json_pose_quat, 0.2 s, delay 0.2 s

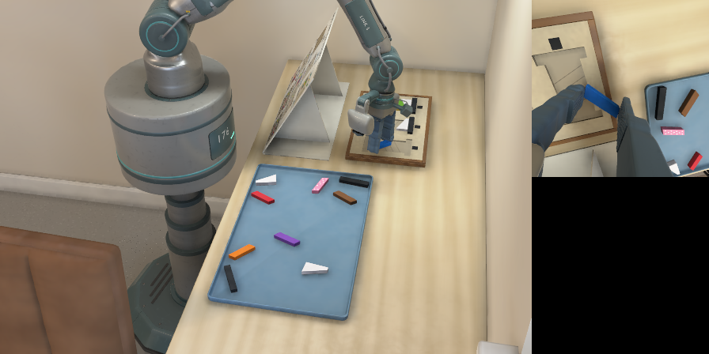R 551 132 845, -4 -12 -99, -27 -95 12, 54. Base. Camera 958 -1368 1992, -35 70 -63, 91 41 -5
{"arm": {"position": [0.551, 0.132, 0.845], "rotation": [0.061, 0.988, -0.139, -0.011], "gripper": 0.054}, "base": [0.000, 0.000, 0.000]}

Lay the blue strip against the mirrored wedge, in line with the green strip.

{"arm": {"position": [0.564, 0.242, 0.841], "rotation": [0.058, 0.998, 0.008, -0.006], "gripper": 0.053}}
